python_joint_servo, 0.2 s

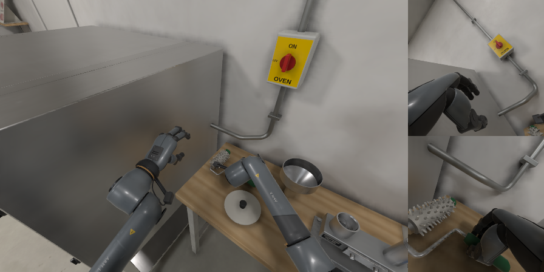R joints 29 6 -25 78 161 68 -115, 659 -36 33, 24 5 -97, 87 -45 19, 19, tips 19 26 123, 25 62 125, 6 60 125, -14 60 121. L joints -18 21 -17 136 -15 -23 31, 524 176 283, 79 -21 -57, -57 8 -82, 47, tips 17 -15 123, 26 -79 124, 6 -79 125, -13 -41 66. Torso joints 705. Base. Camera 134 18 670, 75 16 -64, 21 -98 0
right.servo_j([0.498, 0.113, -0.431, 1.363, 2.807, 1.189, -2.006])
right.gripper.move(0.019)
right.move_thumb(0.019, 0.026, 0.123)
right.move_index(0.025, 0.062, 0.125)
right.move_middle(0.006, 0.060, 0.125)
right.move_ring(-0.014, 0.060, 0.121)
left.servo_j([-0.311, 0.362, -0.304, 2.370, -0.264, -0.393, 0.547])
left.gripper.move(0.047)
left.move_thumb(0.017, -0.015, 0.123)
left.move_index(0.026, -0.079, 0.124)
left.move_middle(0.006, -0.079, 0.125)
left.move_ring(-0.013, -0.041, 0.066)
torso.move(0.705)
base.move(0.000, 0.000, 0.000)

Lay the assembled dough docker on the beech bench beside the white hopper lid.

right.servo_j([0.494, 0.084, -0.362, 1.338, 2.861, 1.187, -2.079])
right.gripper.move(0.004)
right.move_thumb(0.021, 0.059, 0.110)
right.move_index(0.024, 0.043, 0.118)
right.move_middle(0.006, 0.050, 0.120)
right.move_ring(-0.015, 0.057, 0.120)
left.servo_j([-0.314, 0.362, -0.304, 2.370, -0.264, -0.391, 0.547])
left.gripper.move(0.048)
